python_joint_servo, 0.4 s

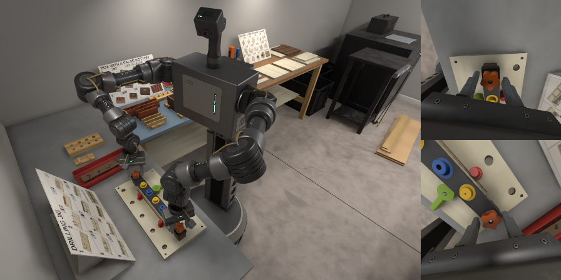R joints 93 19 -114 114 -68 -6 133, 441 -144 85, 0 0 -100, 77 -64 0, 50. L joints 100 23 -126 101 -57 3 -132, 515 209 85, 0 0 -100, 89 -46 0, 50. Torso joints 788. Base. Camera 867 588 948, -63 -45 -63, -61 79 4
right.servo_j([1.630, 0.336, -1.994, 1.985, -1.180, -0.109, 2.314])
right.gripper.move(0.050)
left.servo_j([1.740, 0.409, -2.198, 1.763, -0.992, 0.050, -2.303])
left.gripper.move(0.050)
torso.move(0.788)
base.move(0.000, 0.000, 0.000)

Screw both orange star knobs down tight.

right.servo_j([1.661, 0.317, -2.062, 1.985, -1.112, -0.106, 1.416])
left.servo_j([1.662, 0.446, -2.072, 1.745, -1.100, 0.002, -1.438])
torso.move(0.793)
